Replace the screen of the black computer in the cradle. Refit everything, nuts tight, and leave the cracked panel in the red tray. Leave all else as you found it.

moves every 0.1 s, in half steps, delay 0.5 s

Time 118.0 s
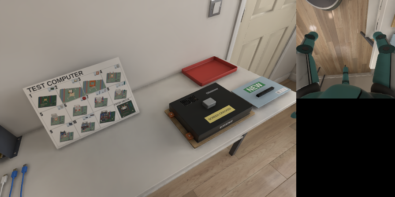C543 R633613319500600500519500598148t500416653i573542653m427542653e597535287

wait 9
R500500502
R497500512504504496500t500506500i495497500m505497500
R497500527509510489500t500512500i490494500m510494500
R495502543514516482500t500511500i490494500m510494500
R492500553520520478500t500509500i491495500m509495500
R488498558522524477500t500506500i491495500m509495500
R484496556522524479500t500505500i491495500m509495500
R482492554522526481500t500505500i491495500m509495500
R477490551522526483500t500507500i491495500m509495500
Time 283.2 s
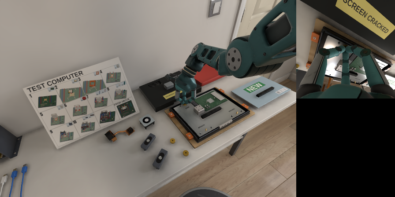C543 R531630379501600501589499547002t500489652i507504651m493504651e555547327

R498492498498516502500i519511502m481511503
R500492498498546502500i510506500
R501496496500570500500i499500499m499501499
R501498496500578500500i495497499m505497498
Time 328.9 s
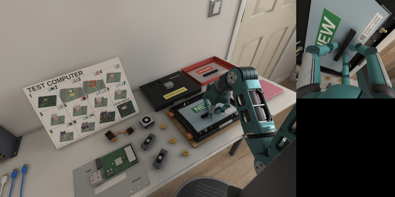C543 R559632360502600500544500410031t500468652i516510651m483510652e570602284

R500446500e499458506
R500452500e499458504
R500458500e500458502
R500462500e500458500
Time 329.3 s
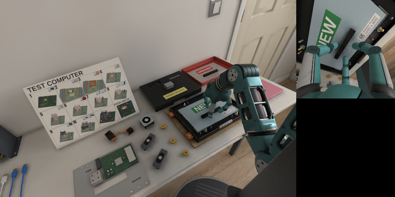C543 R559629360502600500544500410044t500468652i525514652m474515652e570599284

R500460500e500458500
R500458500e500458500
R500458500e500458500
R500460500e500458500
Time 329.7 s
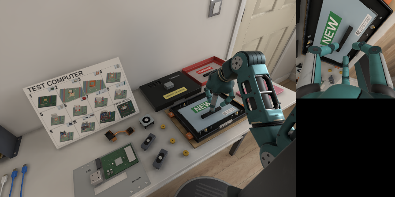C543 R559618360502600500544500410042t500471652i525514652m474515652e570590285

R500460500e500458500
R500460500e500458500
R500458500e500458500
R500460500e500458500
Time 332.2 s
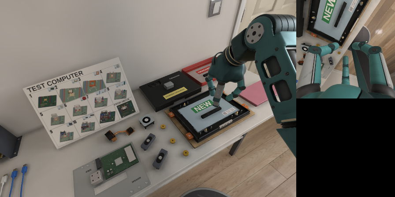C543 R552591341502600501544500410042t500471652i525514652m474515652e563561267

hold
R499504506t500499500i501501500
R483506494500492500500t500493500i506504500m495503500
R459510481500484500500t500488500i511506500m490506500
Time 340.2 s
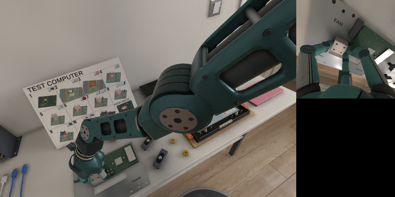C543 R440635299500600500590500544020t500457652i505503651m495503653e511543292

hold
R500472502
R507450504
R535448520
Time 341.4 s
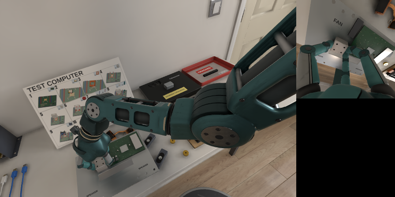C543 R451620306500600500590500544020t500457651i505503651m495503653e529554291

R593500559
R593498559
R593500559503498497500
R593500559
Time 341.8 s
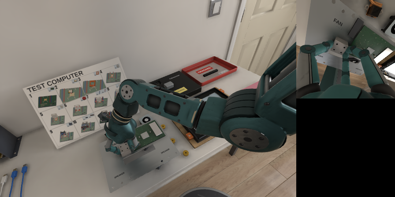C543 R471620318501600500590499544020t500457651i505503651m495503653e543559291

R593500559
R593498561
R593498561
R593498561503500497500
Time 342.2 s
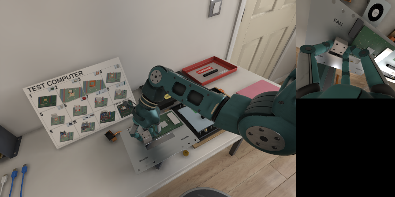C543 R491621331500600500590500544020t500457651i505503651m495503653e552560290

R593498559
R593498559
R593498561
R593500561
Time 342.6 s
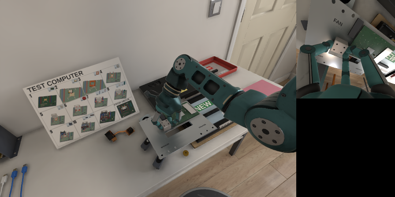C543 R511621343501600501589499545020t500457651i505503651m495503653e556561292

R588502556
R563512540
R534524522503500497500
R513518507
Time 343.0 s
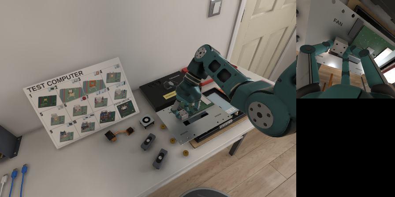C543 R531621356501600502589498545020t500457651i505503651m495503653e559560298

hold
hold
hold
R500498500
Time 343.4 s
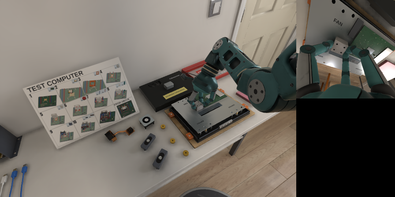C543 R548623367501600502589498545020t500457651i505503651m495503653e563557308

hold
hold
R498498498502502498500
hold
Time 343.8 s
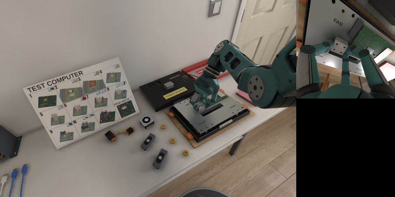C543 R550625368502600502589497545020t500457651i505503651m495503653e563556309

R499502496
R498504498
R498508498
R500506500
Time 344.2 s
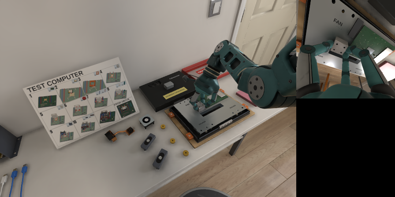C543 R550625368502600502589497545020t500457651i505503651m495503653e563556309

R500506500
R500508500
R500508500
R500506500
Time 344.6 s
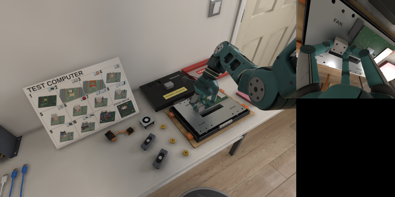C543 R550626367503600503590496544020t500457651i505503651m495503653e563556308

R500508500
R500506500
R498504500
hold
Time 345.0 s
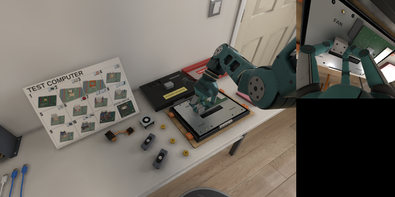C543 R550629368503600503590496544020t500457651i505503651m495503653e563556309

hold
R500502500t500532489i467481468m536479465
R500500500t500511498i487493492m514492491
Rt500499500i501500500m499500500
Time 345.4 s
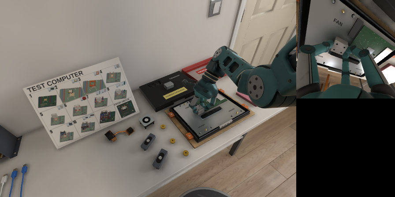C543 R550631368503600503590496544020t500457651i505503651m495503653e563556310

Rt500499500
R498500498t500499500i501501499m499501499
R498498498t500499500i501501499m499501499
R498494498t500495500i506503499m495503499
R498486500t500488501i518510500m484509499
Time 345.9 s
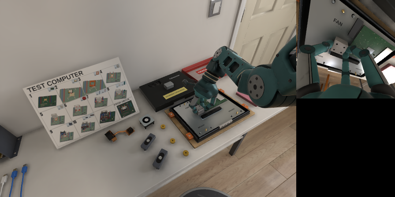C543 R550631368503600503590496544022t500456652i506503652m495503653e563556310

R500476500t500484501i530518499m472516498
R500472500t500483500i531518500m468519498
R500480500t500486500i523513501m474515500
Rt500492500
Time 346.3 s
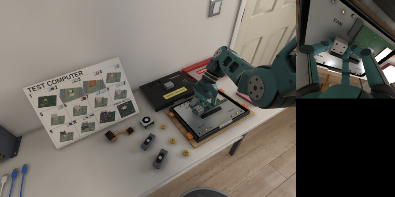C543 R550630368503600503590496544027t500453652i508505652m492505653e563556309

Rt500498500m494503501
Rt500502500
Rt500504500
Rt500509500i499499500m502499500
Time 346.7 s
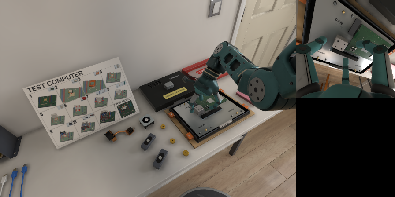C543 R549626368503600504590496544085t500435653i538522652m463521651e563557308

R483498494500506500500t500514500i494496500m506496500
R458498485500512502500t500517500i490494500m510494500
R430498474498520502500t500513500i490494500m510494500
R407498467498526502500t500510500i489494500m510494500
R394498462500528502500t500511500i489494500m510494500
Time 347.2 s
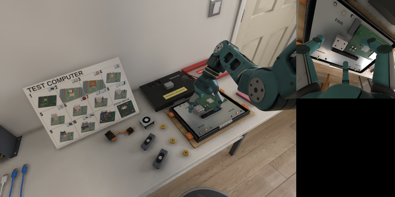C543 R549625368503600503590496544100t500432653i546526653m454527652e563557308

R392496460499530504500t500512500i489494500m510494500
R394496460499530504500t500512500i495497500m509495500
R396498463499530504500t500513500i495497500m504497500
R403512466499528504500t500503499i496498499m503498499
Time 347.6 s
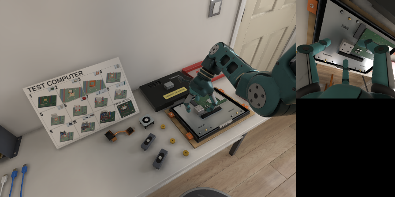C543 R542625365503600502593497537075t500450653i537522653m462522652e561558305

R414530471497524503500t500513495i480489491m518490492
R447546480499514504500t500504500i499499500m501499500
R479548493500506502500t500511497i489494495m511494495
R498534500t500498503i509505504m492504504
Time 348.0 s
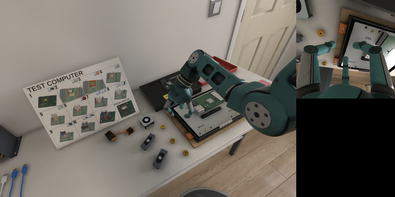C543 R522624358502600501598498519051t500462653i527515653m473516653e556560297

R502514502t500497502
hold
Rm497502501
hold
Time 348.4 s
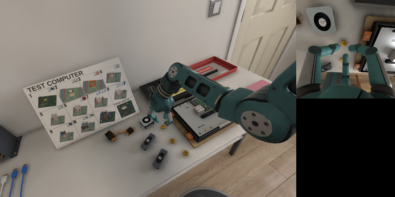C543 R502630351501600499600499500022t500476650i514508649m485509649e552560295

hold
hold
hold
hold
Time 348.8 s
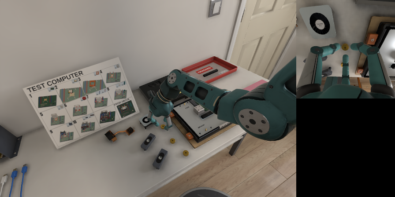C543 R501634351500600499600500499034t500474653i522513652m478513652e552559296

hold
hold
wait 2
R498508498502500500500t500505500i496498500m504498500
R498518498t500506500i495497500m505497500
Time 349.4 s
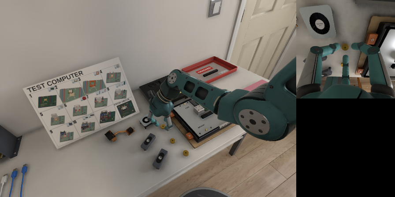C543 R501634351500600499600500499036t500474653i523513653m477513653e552559296

R498522498t500506500
R498518500t500506500i495497500m505497500
Rt500506500i495497500m505497500
Rt500506500i495497500m505497500
Ri497499500m505497500
Rt500509496i489494494m511494494
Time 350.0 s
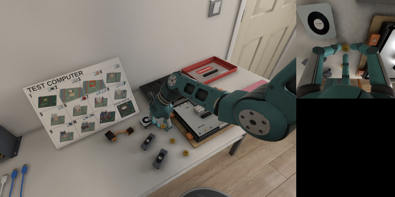C543 R501637350500600500600500499028t500479653i519511653m481511653e552559296

Rt500517490i478487486m521488486
Rt500524485i471483478m529483478
Rt500522486
Rt500521487i473485480m529483478
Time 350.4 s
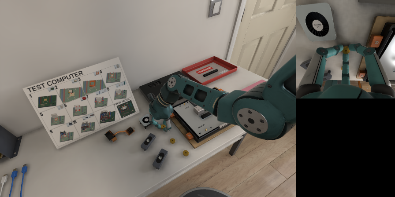C543 R501638350500600500600500499018t500484654i516509653m485509653e551559297

Ri473485481m529484479
hold
hold
R500488500
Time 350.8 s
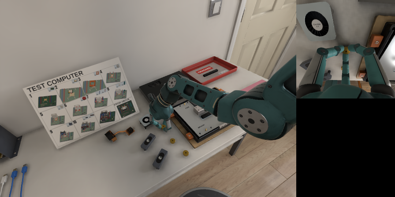C543 R501638350500600500600500499014t500487652i514508652m485508653e551559297

R500476500
R500472500
R500474500
R500484500
R500494500t500520488i473486481m529484478
Ri473486481
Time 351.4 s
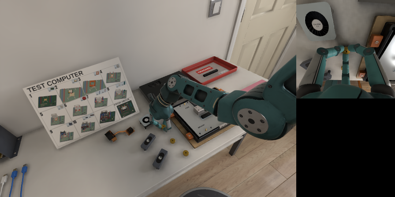C543 R501638350500600500600500499014t500487652i514508652m485508653e552559296

Ri473486481
R500496500i473486482
R500480500i473486482
R505462503i473486482
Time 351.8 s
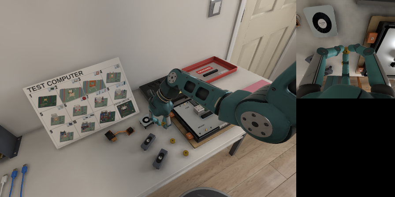C543 R501633350500600500600500499014t500487652i514508652m485508653e552560295

R522456523i473486482
R543464544500502500500i473487481m529484478
R560480560500504500500i473487481m529484478
R569494568498504500500i473487481m529484478
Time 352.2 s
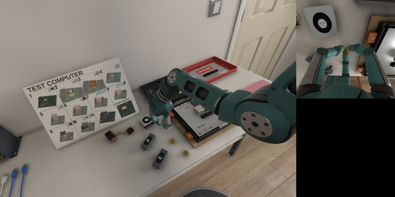C543 R501632350500600500600500499014t500487652i514508652m485508652e552560295

R570500573498504500500i473487482
R570502573i473487482m529484478
R569504570500504498500i473487482m529484478
R564506563i473487482m529484478
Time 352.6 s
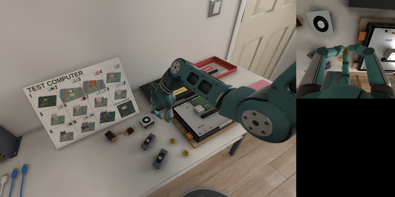C543 R505624355500600500600500498014t500487652i514508652m485508652e554560296

R545516545i473487482m529484478
R523526524i473487482m529484478
R508520508i473487482m529484478
Ri472488482m529484478
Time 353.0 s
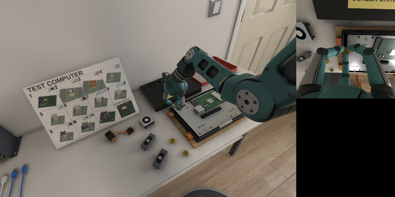C543 R520624369499600499600501496014t500487652i514508652m485508652e555557306

Ri472488482m529484478
Ri472488482m530484478
Ri472488482m530484478
Rt499520488i472488482m530484478
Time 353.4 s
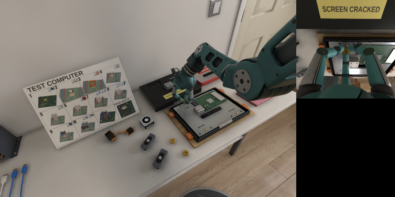C543 R530627379500600499600500494014t500487652i514508652m485508652e557553315

R500500500500502500500t499520488i472488482m530484478
R498504500t499520488i472488482m530484478
R498506498502502502500t499520488i472488482m530484478
R500508500t499520488i472488482m530484478
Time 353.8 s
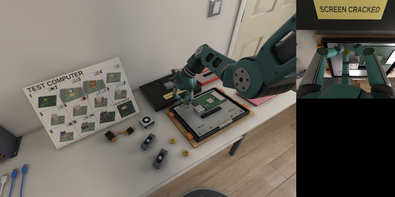C543 R530628379500600500600500494014t500487652i514508652m485508652e557553316

R502510500t499520488i472488482m530484478
R500510500t499520488i472488482m530484478
R500512500t499520488i472489482m530484478
R500512500t499520488i472489482m530484478
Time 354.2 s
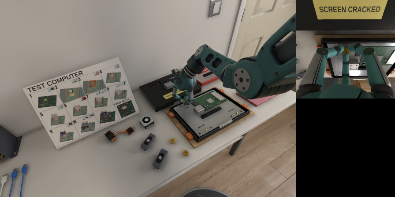C543 R530629379500600500600500493014t500487652i514508652m485508652e557553315

R500512500t499520488i472489482m530484478
Rt499520488i472489482m530484478
Ri472489482m530484478
Ri472489482m530484478
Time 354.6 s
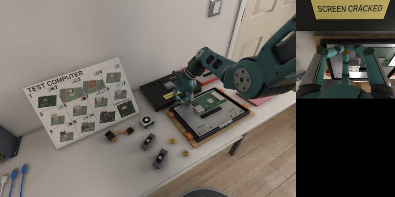C543 R530631379499600500600501493014t500487652i514508652m485508652e557553315

Ri472489482m530484478
Rt499516491i477490486m525487483
R498502500t500506497i491496496m510494495
R498500500t500499500i501500500m500500501
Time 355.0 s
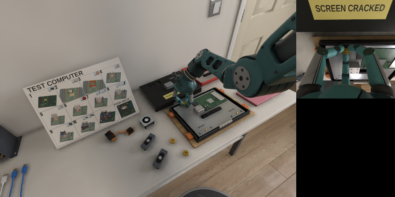C543 R530632379499600500600501493014t500487652i514508652m486508652e557553316

Rt500499500m499500500
R500500500t500499500i501501500m499501500
R502494500t500498499i501501499m499501499
R504488499498498498500t500498499i502501499m498501499
R504482499t500498500
R502480500i500500501m499500500
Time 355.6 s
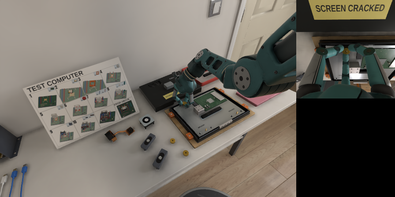C543 R530632379499600500600501493018t500485652i515509652m484509653e557553316

R500486500t500498501i500500501
Ri500500501
Rt500498500
Ri501500500
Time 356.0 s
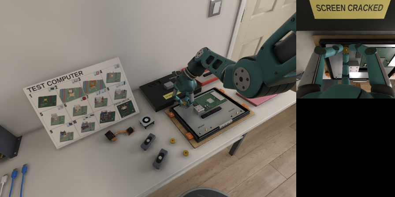C543 R530631379500600500600500494021t500483651i516510651m483510652e557553316

R500500500500496500500t500502500i498499500m501499500
R502502500500458500500t500507500i496498500m506496500
R502502500500416500500m509495500
R500500502500392502500i496498500m504498500
R498500502500392502500t500504500i496497500m504498500
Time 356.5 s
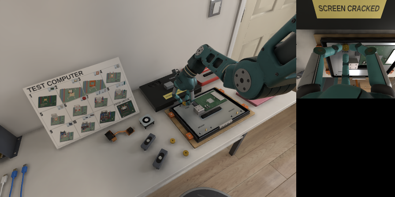C543 R531628379500600500600500494024t500480652i517510652m482510652e557553315

R498498502500428502500i496497500
R498498498498470500500t500507496i490494494m511494494
Rt500501500i499499500m501499500
R500498500500500500500t500505498i493496496m507496496
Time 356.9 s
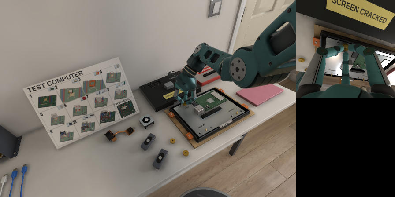C543 R531629379501600500595499533013t500486652i514508652m488507653e557550321

Rt500501500i498499499m502499499
R502502502t500498501i502501501m498501501
R500512502i502501502
R500520500500504500500
